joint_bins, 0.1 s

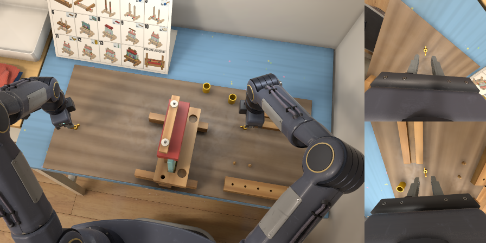R joints 16 52 21 84 -46 56 -68, 546 -218 91, 0 1 -100, -99 -10 0, 30. L joints 7 37 -17 102 -15 36 -69, 446 351 90, 0 0 -100, 86 50 0, 30. Torso joints 548. Base. Camera 110 -91 1166, 34 7 -94, 18 -98 -1

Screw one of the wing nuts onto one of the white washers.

128 133 126 128 125 124 127 69 128 128 128 128 128 128 128 71 128 128 128 128
